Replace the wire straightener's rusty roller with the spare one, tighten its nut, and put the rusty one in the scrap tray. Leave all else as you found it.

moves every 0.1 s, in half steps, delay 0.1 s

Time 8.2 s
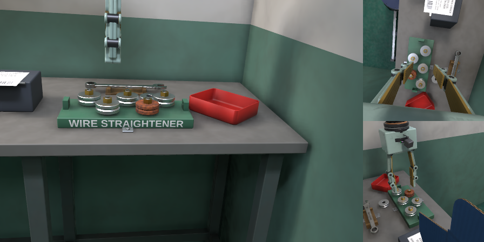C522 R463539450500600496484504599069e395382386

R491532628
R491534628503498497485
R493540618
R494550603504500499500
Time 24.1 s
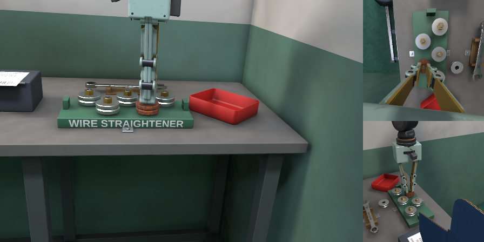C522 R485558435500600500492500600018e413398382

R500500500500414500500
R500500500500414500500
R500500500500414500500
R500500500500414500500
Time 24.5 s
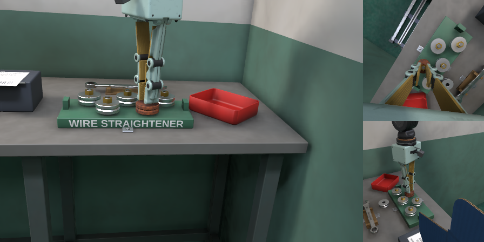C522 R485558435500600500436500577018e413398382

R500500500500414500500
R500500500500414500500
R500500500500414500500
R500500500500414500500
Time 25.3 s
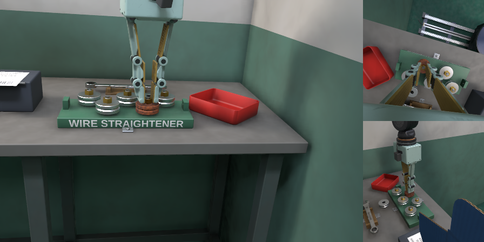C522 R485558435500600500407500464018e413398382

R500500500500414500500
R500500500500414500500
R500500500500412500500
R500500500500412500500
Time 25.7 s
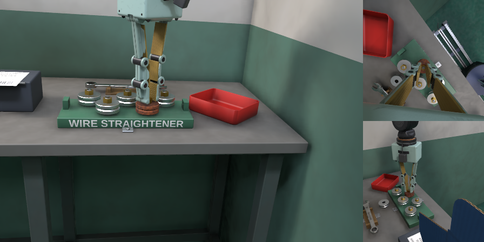C522 R485558435500600500445500416018e413398382

R500500500500414500500
R500500500500416500500
R500500500500414500500
R500500500500432500500
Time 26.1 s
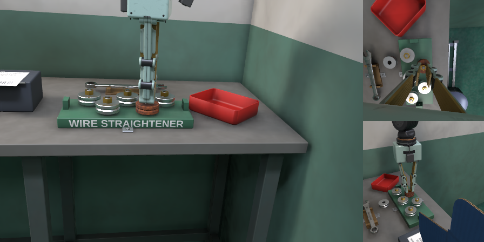C522 R485558435500600500504500400018e413398382

R500500500500466500500
hold
hold
R500500500500500500510
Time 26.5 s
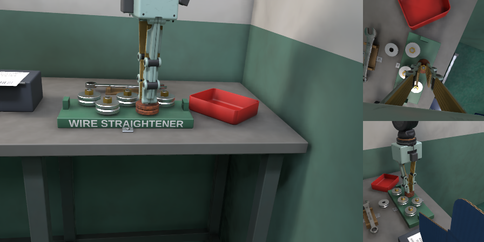C522 R485558435500600500535500406018e413398382

R500500500500500500509
hold
hold
R500500500500506500500
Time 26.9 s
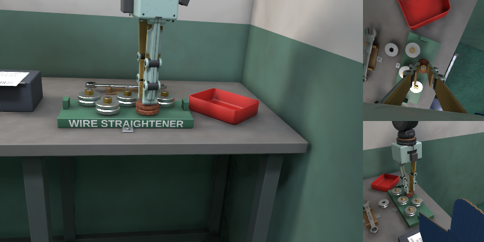C522 R485558435500600500535500406027e413398382

R500500500500534500500
R500500500500566500500
R500500500500582500500
R500500500500586500500
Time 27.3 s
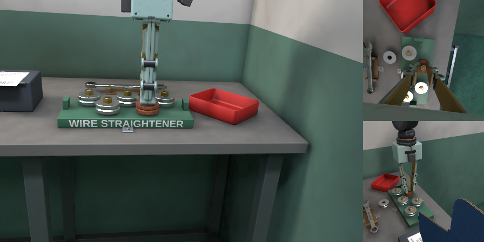C522 R485558435500600500504500400027e413398382

R500500500500586500500
R500500500500586500500
R500500500500586500500
R500500500500586500500
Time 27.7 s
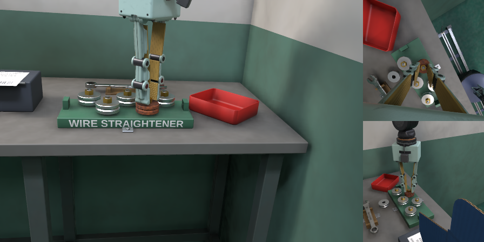C522 R485558435500600500446500416027e413398382

R500500500500586500500
R500500500500586500500
R500500500500586500500
R500500500500586500500
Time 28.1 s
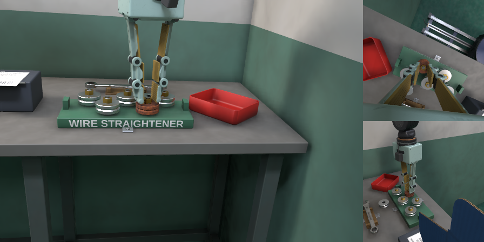C522 R485558435500600500407500463027e413398382

R500500500500586500500
R500500500500586500500
R500500500500586500500
R500500500500586500500
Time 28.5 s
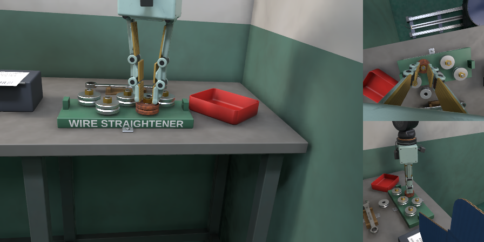C522 R485558435500600500403500524027e412397382

R500500500500586500500
R500500500500586500500
R500500500500586500500
R500500500501586502500
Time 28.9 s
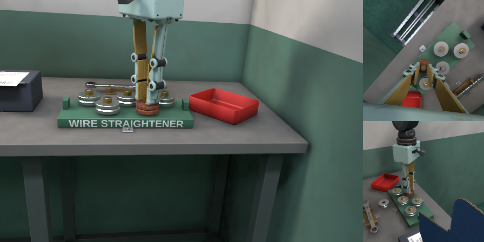C522 R485558435500600500435500576027e412397382

R500502500501586502500
R500502500500586500500
R500500500500586500500
R500498500500584500500
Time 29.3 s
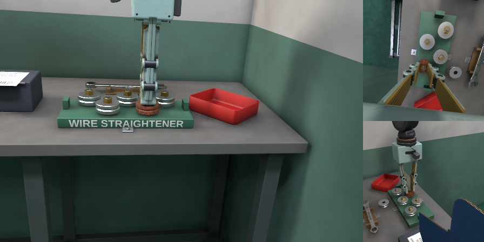C522 R485558435500600500492500600027e413398382

R500500500500586500500
R500500500500586500500
R500500500500586500500
R500500500500584500500
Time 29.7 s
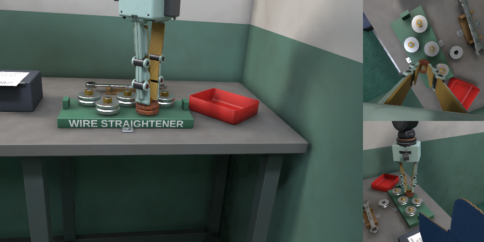C522 R485558435500600500551500586027e413398382

R500500500500586500500
R500500500500586500500
R500500500500586500500
R500500500500586500500
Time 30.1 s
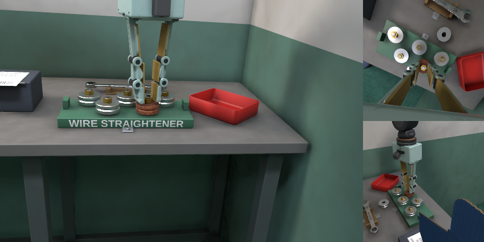C522 R485558435500600500592500540027e413398382

R500500500500586500500
R500500500500574500487
R500500500500544500500
hold
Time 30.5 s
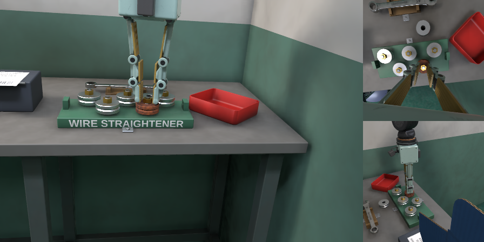C522 R485558435500600500599500486027e413398382

R500500500
hold
R500500500500500500500
R500500500500490500500
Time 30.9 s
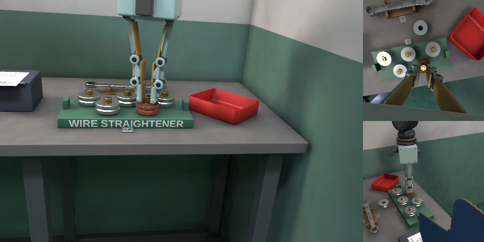C522 R485558435500600500599500483018e413398382

R500500500500458500500
R500500500500430500500
R500500500500416500500
R500500500500414500500
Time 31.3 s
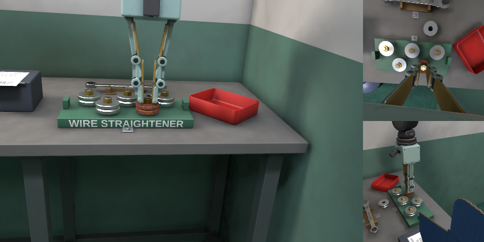C522 R485558435500600500599500517018e413398382

R500500500500414500500
R500500500500414500500
R500500500500414500500
R500500500500414500500
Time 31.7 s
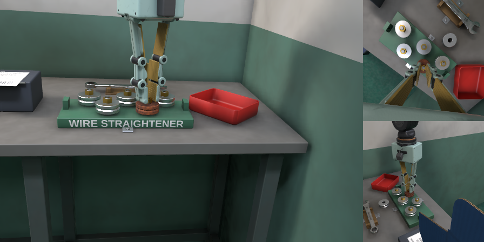C522 R485558435500600500570500571018e412398382

R500500500500414500500
R500500500500414500500
R500500500500414500500
R500500500500414500500
